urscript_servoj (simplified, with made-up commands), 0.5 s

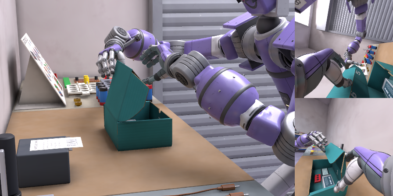R joints 99 58 -53 92 128 -59 -26, 547 -146 983, -12 60 -80, 59 69 43, 90, tips 15 -6 125, 21 100 125, 4 99 125, -13 99 122. L joints 75 46 -33 121 111 -36 -75, 491 5 1017, 56 -69 -46, 35 69 -63, 51, tips 19 -14 124, 21 -79 126, 4 -79 126, -12 -80 122. Torso joints 310. Base. Camera 767 1183 1197, -22 -95 -21, -97 23 -1
right: servoj([1.7298, 1.0148, -0.9209, 1.6067, 2.2354, -1.0247, -0.4534])
right: rq_move(15)
right: set_thumb([0.015, -0.006, 0.125])
right: set_index([0.021, 0.100, 0.125])
right: set_middle([0.004, 0.099, 0.125])
right: set_ring([-0.013, 0.099, 0.122])
left: servoj([1.3093, 0.7971, -0.5827, 2.1124, 1.9348, -0.6315, -1.3159])
left: rq_move(121)
left: set_thumb([0.019, -0.014, 0.124])
left: set_index([0.021, -0.079, 0.126])
left: set_middle([0.004, -0.079, 0.126])
left: set_ring([-0.012, -0.080, 0.122])
set_torso([0.310])
set_base([0.000, 0.000, 0.0000])

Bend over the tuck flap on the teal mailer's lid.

right: servoj([1.9588, 0.8543, -1.0088, 1.2909, 2.2569, -1.2787, -0.2671])
right: rq_move(71)
right: set_thumb([0.015, 0.007, 0.124])
right: set_middle([0.004, 0.085, 0.125])
right: set_ring([-0.013, 0.086, 0.122])
left: servoj([1.4598, 0.8386, -0.4757, 2.0226, 2.0630, -0.7747, -1.2489])
left: rq_move(76)
left: set_thumb([0.015, -0.001, 0.124])
left: set_index([0.021, -0.084, 0.126])
left: set_middle([0.004, -0.084, 0.126])
left: set_ring([-0.012, -0.085, 0.122])
